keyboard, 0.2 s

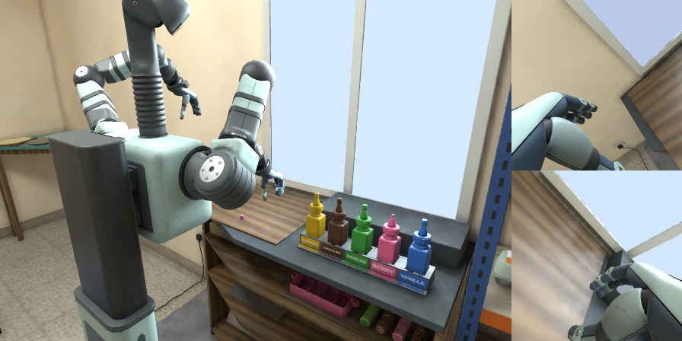R 46 460 1091, 0 100 -1, 77 1 64, 49, tips 12 9 104, 20 70 105, 5 70 105, -8 34 56. L -255 199 1282, 0 100 0, -49 0 -87, 81, tips 13 10 103, 18 -89 104, 3 -89 105, -11 -90 102. Base. Camera 593, -1 32 95, 100 2 0

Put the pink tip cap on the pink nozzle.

R> a34 f26 w19 q15
